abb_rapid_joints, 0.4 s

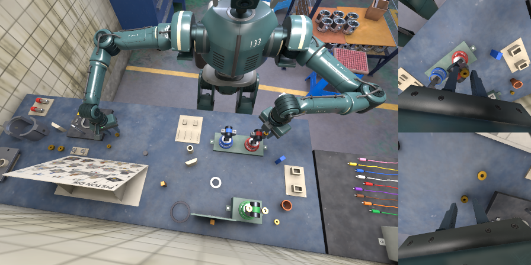R joints 63 86 -82 84 90 -72 -30, 367 -571 876, -1 -1 -100, 46 -89 0, 36. L joints 80 49 -77 126 89 -99 -154, 353 165 999, -1 0 -100, 78 63 -1, 28. Torso joints 420. Base. Camera 692 -55 1697, -41 -8 -91, -12 99 -4
T_ROB_R: MoveAbsJ [63.2,86.4,-81.7,84.1,89.8,-72.3,-29.7], vmax, fine, tool0;
T_ROB_R: g_MoveTo 35.9;
T_ROB_L: MoveAbsJ [80.4,48.6,-76.7,126.1,89.1,-98.7,-154.3], vmax, fine, tool0;
T_ROB_L: g_MoveTo 28.0;
Set_torso [419.5];
Set_base [0.0,0.0,0.0];

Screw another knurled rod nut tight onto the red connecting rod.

T_ROB_R: MoveAbsJ [60.0,84.1,-83.4,81.3,90.6,-67.3,-30.5], vmax, fine, tool0;
T_ROB_L: MoveAbsJ [80.0,48.6,-76.0,125.8,89.5,-99.3,-102.5], vmax, fine, tool0;
